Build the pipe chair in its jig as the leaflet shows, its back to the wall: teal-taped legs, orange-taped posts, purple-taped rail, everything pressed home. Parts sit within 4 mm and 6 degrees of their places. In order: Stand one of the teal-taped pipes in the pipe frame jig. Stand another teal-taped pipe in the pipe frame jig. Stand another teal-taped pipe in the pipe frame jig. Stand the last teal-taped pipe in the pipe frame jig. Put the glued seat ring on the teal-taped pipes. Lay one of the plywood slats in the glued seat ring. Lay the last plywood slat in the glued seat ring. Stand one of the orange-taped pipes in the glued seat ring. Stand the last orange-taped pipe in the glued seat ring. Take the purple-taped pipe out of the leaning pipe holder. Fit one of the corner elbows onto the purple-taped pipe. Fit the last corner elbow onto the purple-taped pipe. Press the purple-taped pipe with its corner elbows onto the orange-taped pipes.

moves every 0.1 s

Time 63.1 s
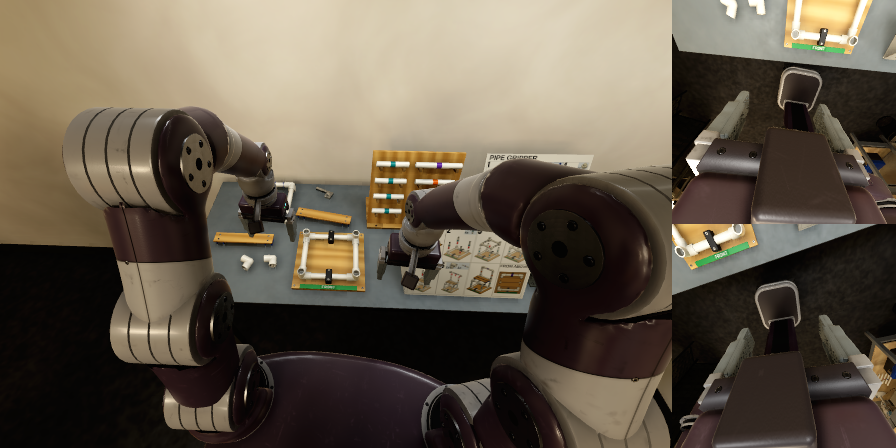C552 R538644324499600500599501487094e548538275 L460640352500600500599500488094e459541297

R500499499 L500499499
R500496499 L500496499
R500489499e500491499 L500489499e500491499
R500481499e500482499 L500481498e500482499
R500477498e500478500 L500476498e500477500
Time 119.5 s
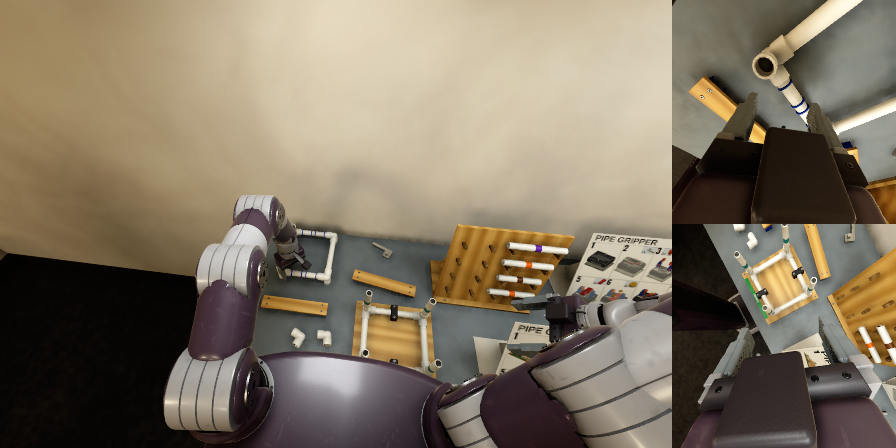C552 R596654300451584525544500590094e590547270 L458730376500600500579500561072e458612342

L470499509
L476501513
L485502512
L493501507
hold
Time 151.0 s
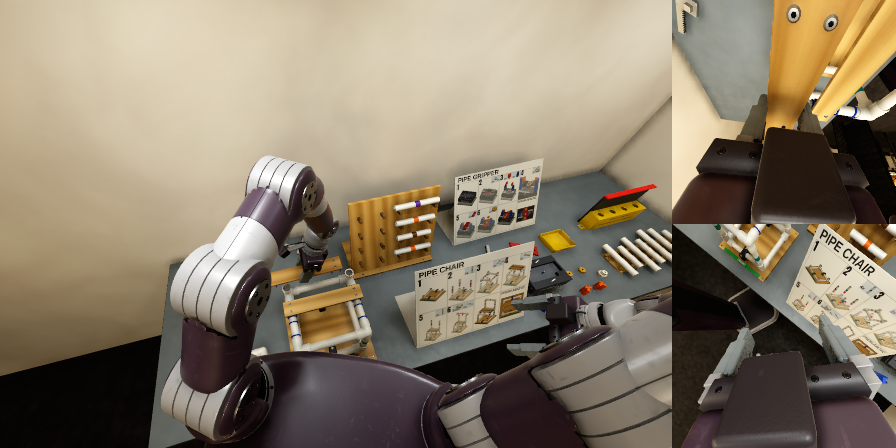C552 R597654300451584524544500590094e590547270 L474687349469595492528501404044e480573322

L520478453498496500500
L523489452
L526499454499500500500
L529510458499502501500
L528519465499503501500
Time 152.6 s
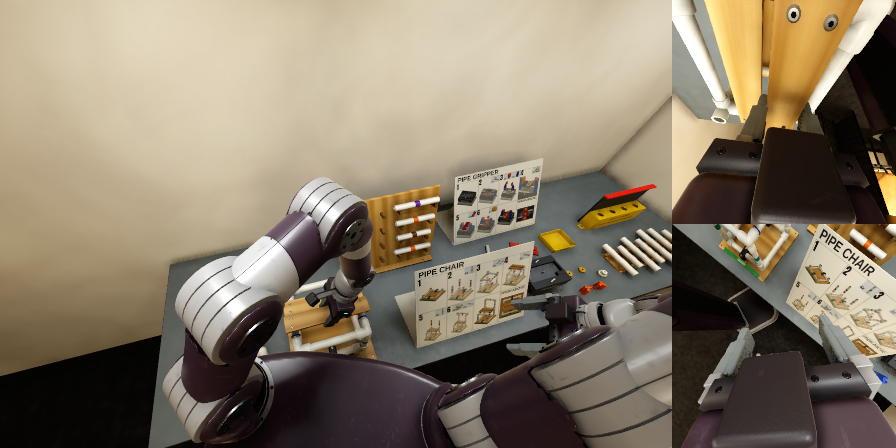C552 R596654300451584525544500590094e590547270 L493693320467594491527500404044e497573309

L499504500
L500509500
L500510500
L499508499
L499508499
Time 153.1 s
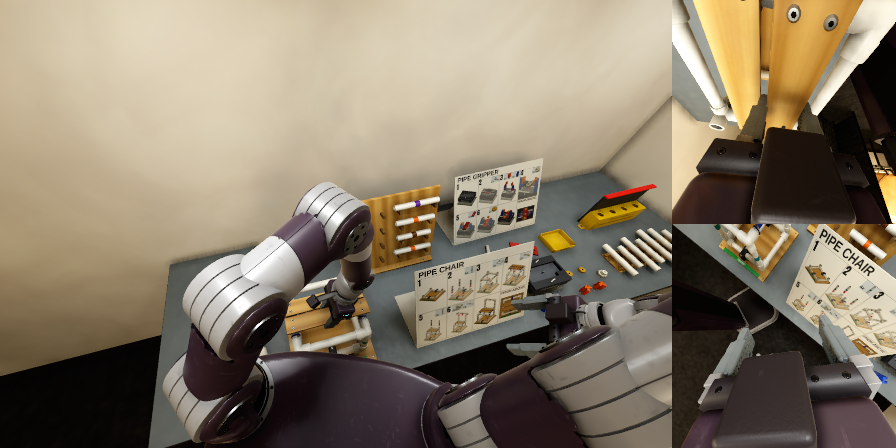C552 R596654300451584525544500590094e590547270 L493697320467594491527500404044e499577310

L499509499
L499509499
L499509499
L499508499
L499506499
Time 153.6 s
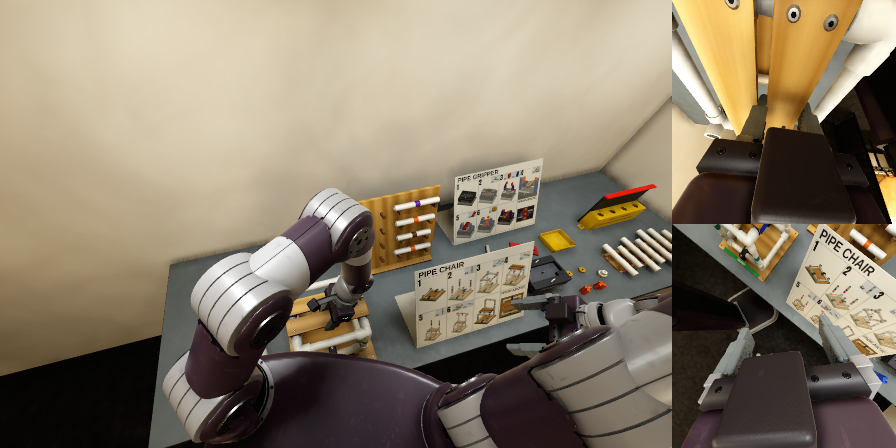C552 R596654300451584525544500590094e590547270 L494702321467594491527500404044e500581312

hold
L499504499501500500500
hold
hold
L499502499
L499500500
L499499500
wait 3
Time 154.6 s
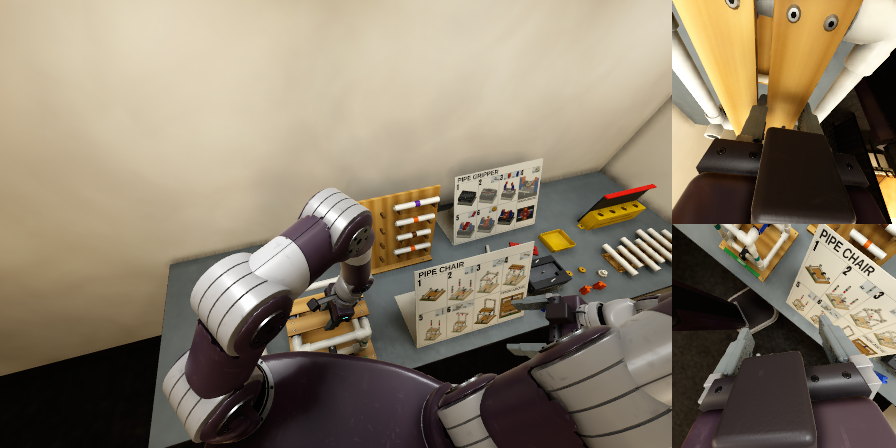C552 R596654300451584525544500590094e590547270 L494702321467594491527500404044e500581312

hold
R498499499
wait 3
L499500500501500500514
L499500500501500500504
hold
L498500502500500500500
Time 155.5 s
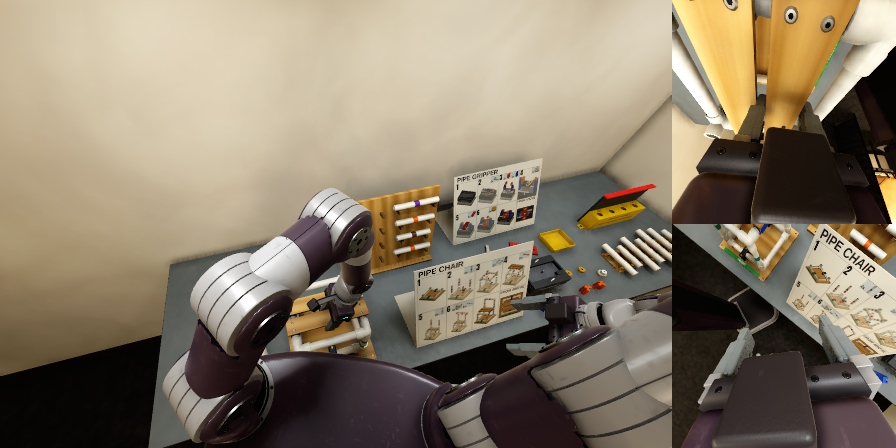C552 R596654300451584525544500590094e590547271 L493702321467594491527501404048e500581313

R499499509503500500460 L506498502
R500499522508500501460 L519494504
R500499537513500501460 L530486508
R501498549517501501478 L533476510
R500495554519501501500 L526474516500500495500
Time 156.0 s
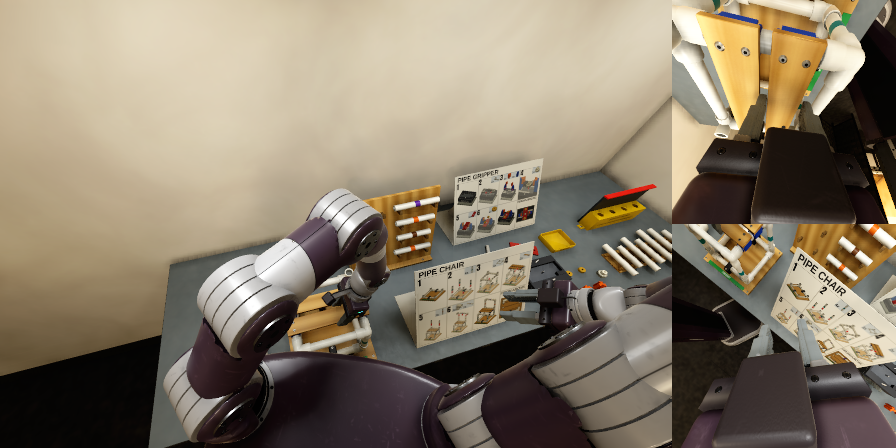C552 R597653314450578538545486588035e592550275 L504696324467594491527501404048e503579310

R498492555520502500500 L513479526501500488500
R497491553521503498500 L499486535503501484500
R496489552521504497500 L491488541506501482500
R497488550520504497500 L484487544508501483540
R497487548520504496500 L480484547511500485540
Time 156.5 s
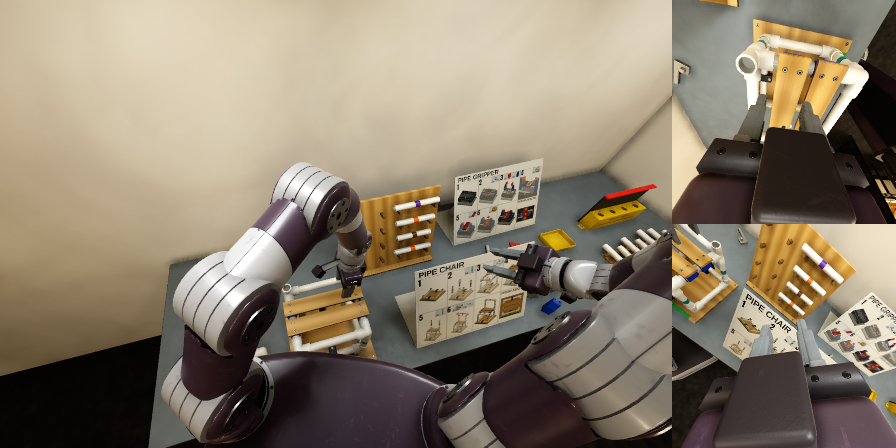C552 R596649342454561564547456576035e593555283 L505688342493600499526500403048e490570314

R497487547520505495500 L479483547514500488540
R496488544519506494500 L481483545516500491516
R494488542519507493500 L485483543517500493500
R493488540518508492500 L491483540518500494500
R492489539517508491500 L495483538519500494500
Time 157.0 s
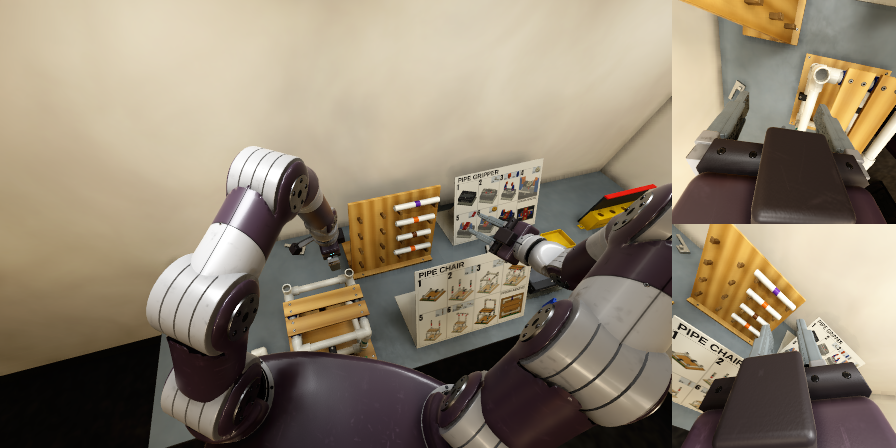C552 R594644366468541585547429552035e590559292 L496679366510596526527523407094e477565316

R491492537516509490500 L496482537519500495500
R490495535515510490500 L494479536519499495500
R488498533513510489500 L493476535520499496500
R487502531512511488500 L491474534520499496500
R486506529510512487500 L490472532519499497500
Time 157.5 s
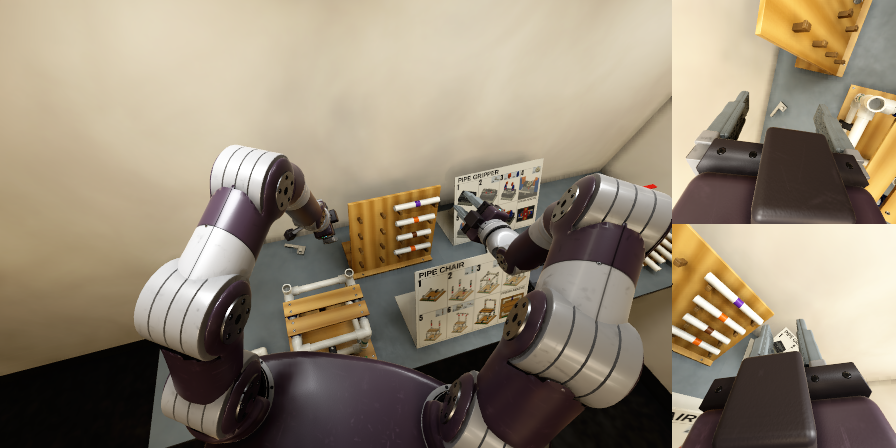C552 R589643385489522597538411525035e581566304 L493667386517580557531551420094e473564315

R485512526508513486500 L489470530519499497500
R485519524506513486500 L488468529520498497500
R486525522504514486500 L487466526520498498500
R487529519501514486500 L486465524520498499500
R488535515499515486500 L484463522519498499500
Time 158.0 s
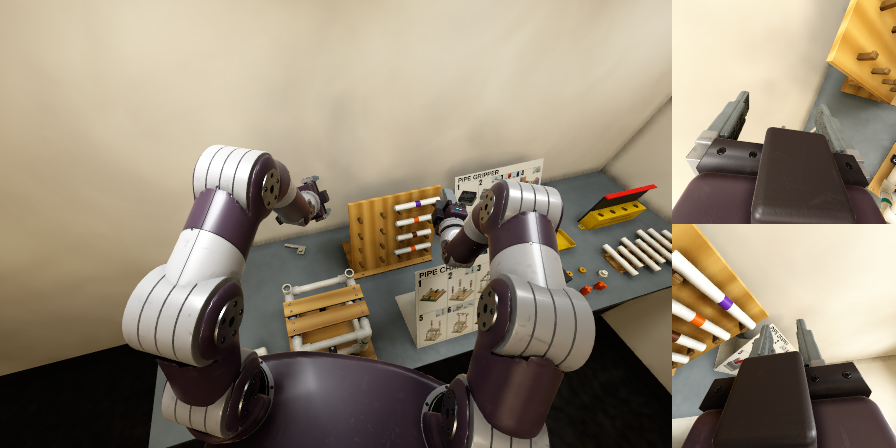C552 R583654398516513598518402510035e567581317 L487650401518555582535574443094e468563314

R490539512497515486500 L483462520519498499500
R492543510495515487500 L483465513515502497500e487496500
R493545507494515488500 L482471503508509494500e479491498
R495547504493515489500 L480480491501514492500e472488495
R496548502492515490500 L478488481495516492500e470488493
